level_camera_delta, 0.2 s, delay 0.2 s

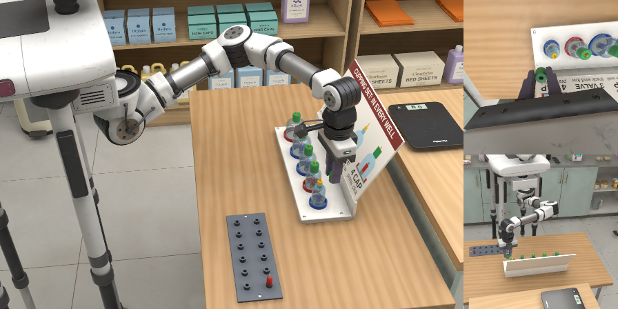R 230 853 1020, 1 100 -1, -26 1 97, 22. Base. Camera 991, -1 61 79, 100 2 0

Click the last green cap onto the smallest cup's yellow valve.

R473502528500503501478 B500500500
